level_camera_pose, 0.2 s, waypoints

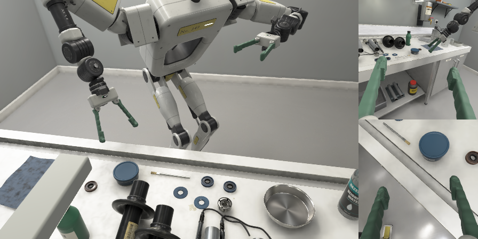R -258 638 773, 36 81 -47, -78 -2 -63, 124. L 273 484 1084, -75 9 -66, -66 4 75, 124. Camera 1572, -3 61 79, 100 5 0
R435660443536581453422498437124 L568621521425509434434504575124

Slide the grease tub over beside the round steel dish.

R438658433537580453424498435124 L568626509428513432432504573124
